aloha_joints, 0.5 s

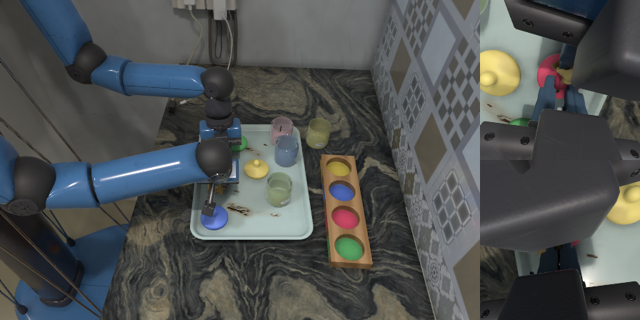R joints -21 15 75 27 -83 -76, 490 48 29, -4 47 -88, 100 8 0, 7. L joints -11 9 88 11 -93 -68, 493 91 35, 4 -21 -98, -99 -17 0, 16. Torso joints 799. Base. Camera 588 -517 752, -6 66 -75, 100 8 -1
[-0.190, 0.155, 1.539, 0.201, -1.615, -1.191, 0.17, -0.364, 0.263, 1.311, 0.469, -1.441, -1.322, 0.07, 0.799, 0.000, 0.000, 0.000]

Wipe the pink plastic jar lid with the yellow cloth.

[-0.191, 0.156, 1.525, 0.199, -1.608, -1.193, 0.00, -0.363, 0.282, 1.280, 0.471, -1.433, -1.327, 0.08, 0.799, 0.000, 0.000, 0.000]
